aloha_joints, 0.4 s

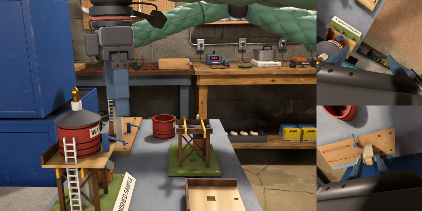R joints -40 123 19 79 120 -72 20, 784 -720 155, 0 0 -100, 33 94 0, 38. L joints 106 7 -90 69 104 -97 63, 858 -160 298, 0 0 -100, 0 100 0, 110. Torso joints 546. Base. Camera 922 327 416, -26 -93 -26, -96 28 -2
[1.846, 0.122, -1.577, 1.213, 1.813, -1.685, 1.105, 1.00, -0.698, 2.141, 0.338, 1.378, 2.100, -1.251, 0.353, 0.34, 0.546, 0.000, 0.000, 0.000]

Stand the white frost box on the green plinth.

[1.846, 0.122, -1.577, 1.213, 1.813, -1.685, 1.105, 1.00, -0.697, 2.141, 0.338, 1.378, 2.101, -1.253, 0.352, 0.00, 0.546, 0.000, 0.000, 0.000]
